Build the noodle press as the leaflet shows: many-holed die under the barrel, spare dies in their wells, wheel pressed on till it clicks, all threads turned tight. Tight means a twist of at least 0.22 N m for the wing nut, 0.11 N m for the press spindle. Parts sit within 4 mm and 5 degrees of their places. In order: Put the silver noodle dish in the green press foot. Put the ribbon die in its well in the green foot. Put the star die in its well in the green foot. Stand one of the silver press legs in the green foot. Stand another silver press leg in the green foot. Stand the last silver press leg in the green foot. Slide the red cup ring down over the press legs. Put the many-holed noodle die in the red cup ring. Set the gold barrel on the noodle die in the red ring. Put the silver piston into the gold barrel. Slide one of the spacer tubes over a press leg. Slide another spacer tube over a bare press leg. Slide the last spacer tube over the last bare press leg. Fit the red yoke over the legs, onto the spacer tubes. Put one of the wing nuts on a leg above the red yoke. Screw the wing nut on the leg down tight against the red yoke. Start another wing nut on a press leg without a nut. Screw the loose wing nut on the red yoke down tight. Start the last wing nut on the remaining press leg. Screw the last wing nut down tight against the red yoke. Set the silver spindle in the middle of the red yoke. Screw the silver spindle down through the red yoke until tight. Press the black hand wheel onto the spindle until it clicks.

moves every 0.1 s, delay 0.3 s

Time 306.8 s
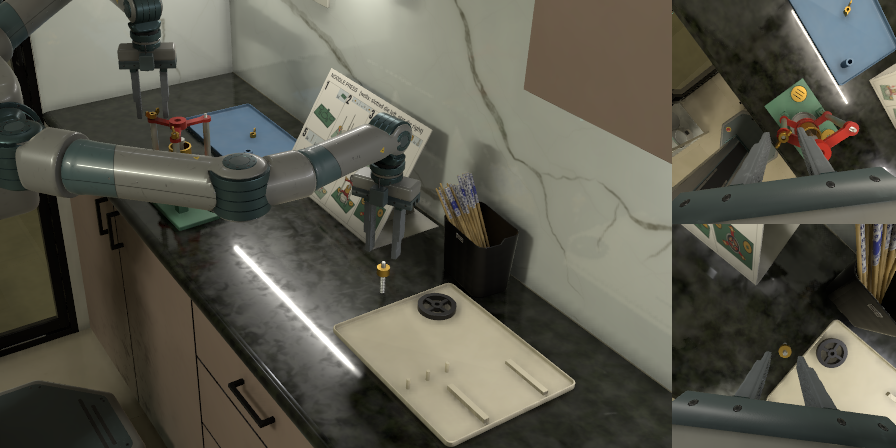C531 R526759647500600500589501454047e460691593 L392732750499600500597501522049e338664816

L499499501500424499500
L498499500500424499460e496483495
L498499500500453500460
L498500500500499500460
L499500500500541500500e503510503
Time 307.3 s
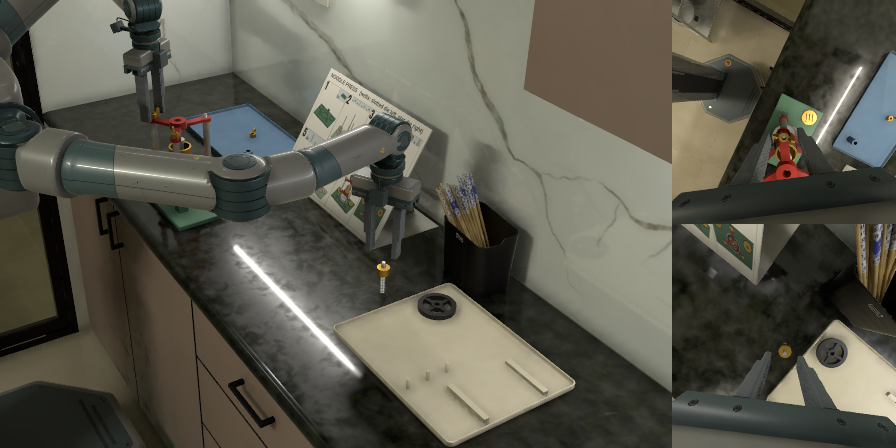C531 R526759647500600500589501454047e460691593 L392732750499600500528500596049e337657814

L499500501500565500500
L499500501499574500500
L499500501499576500500e504520505
L498500500499577500500
L498500500500577500500
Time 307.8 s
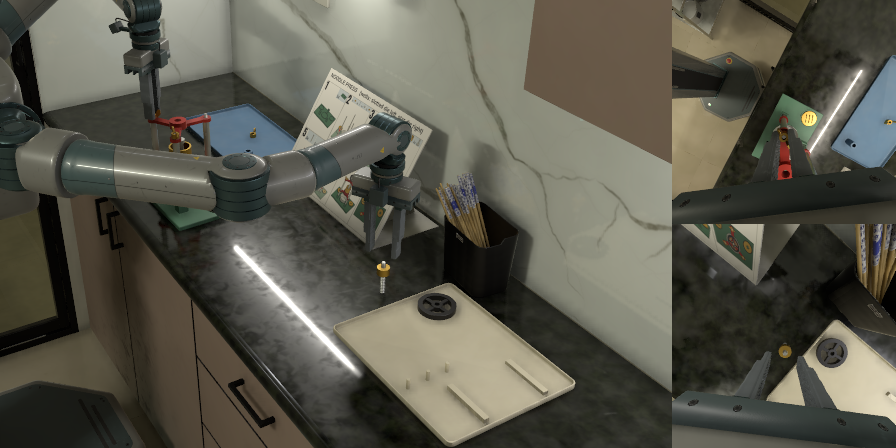C531 R526759647500600500589501454047e460691593 L392732750500600501544500590016e337656814

L498500500500577500500e505520504
L499500500500576501500
L499500500500576501500e506516502
L499500500500576501500
L498500501500577501500
